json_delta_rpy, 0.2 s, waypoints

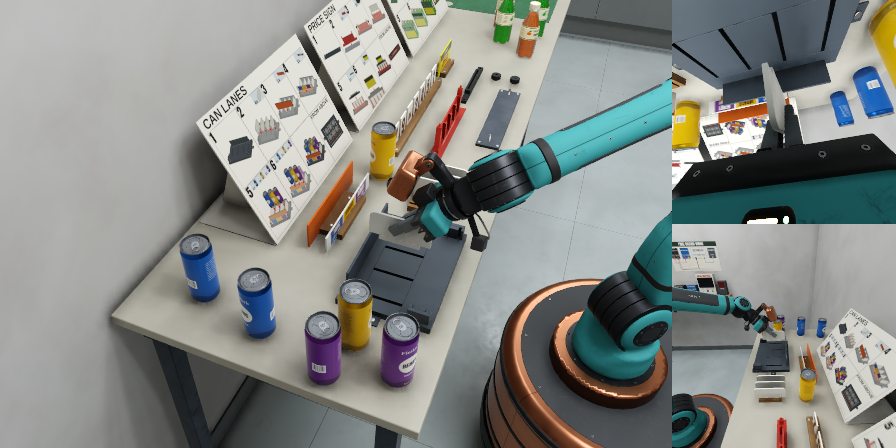R 598 52 128, 66 -28 -70, 39 92 -1, 4. Camera 695 858 861, 2 -74 -67, -100 -2 -1

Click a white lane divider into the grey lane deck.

{"arm": {"position": {"x": 22.8, "y": 52.2, "z": -12.4}, "rotation": {"roll": 0.3, "pitch": 0.1, "yaw": 0.3}, "grip": 0.00}}
